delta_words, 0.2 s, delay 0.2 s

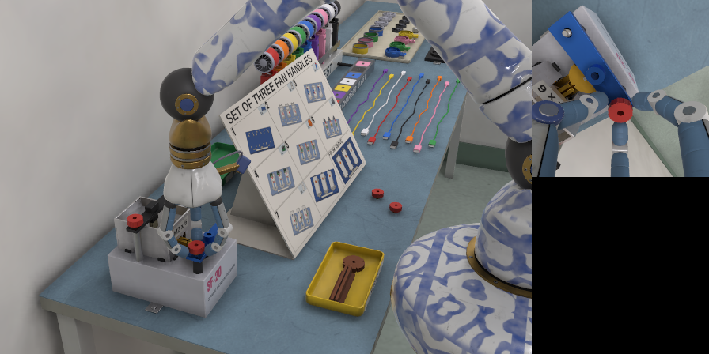R -108 581 825, 0 100 1, 9 1 -100, 30, tips 0 -23 147, 20 12 146, -20 11 146. Base. Camera 714, 0 49 87, 100 0 0

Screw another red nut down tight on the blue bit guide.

R right 0 ccw 53 open 1t500500500i501500501m500500500
